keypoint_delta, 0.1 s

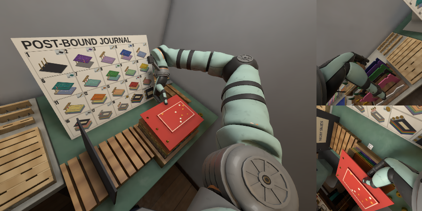R 94 292 318, 43 9 -90, -25 97 -2, 0, tips 14 36 104, 15 46 105, 5 44 104. L -386 180 -73, 0 100 0, 68 0 -73, 81, tips 13 10 103, 18 -89 104, 3 -90 105. Base. Head -44 32. Camera 413, 16 69 71, 98 -22 0

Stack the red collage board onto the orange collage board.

R500507500498496500500496500t503521489i502486494m500493497 L500500500 B500500500
